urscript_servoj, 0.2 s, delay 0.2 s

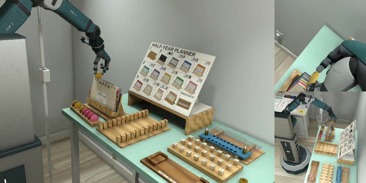R joints 79 38 86 32 13, 201 -604 192, 10 23 -97, 0 -97 -24, 16, tips 15 24 124, 15 68 125, 6 43 73. Torso joints 674. Base. Camera -998 163 603, 71 -62 -34, -64 -76 5
servoj([1.3778, 0.6557, 1.5020, 0.5669, 0.2317])
rq_move(211)
set_thumb([0.015, 0.024, 0.124])
set_index([0.015, 0.068, 0.125])
set_middle([0.006, 0.043, 0.073])
set_torso([0.674])
set_base([0.000, 0.000, 0.0000])

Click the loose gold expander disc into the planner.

servoj([1.3769, 0.6628, 1.5117, 0.5553, 0.2321])
rq_move(251)
set_thumb([0.015, 0.029, 0.123])
set_index([0.015, 0.063, 0.124])
set_middle([0.006, 0.043, 0.069])
set_base([0.000, 0.000, 0.0002])
